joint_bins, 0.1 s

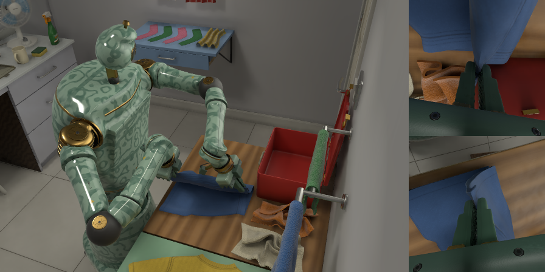R joints 81 47 -66 138 -122 97 -123, 360 -90 114, -4 42 -91, 1 91 42, 3. L joints 108 -6 -106 71 -139 100 -134, 600 -42 71, 42 21 -88, 3 97 24, 7. Torso joints 212. Base. Camera 823 -947 1026, -29 74 -61, 94 34 -4

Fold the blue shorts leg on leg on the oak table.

123 135 130 129 131 123 122 0 126 124 129 123 125 131 126 12 128 128 128 128
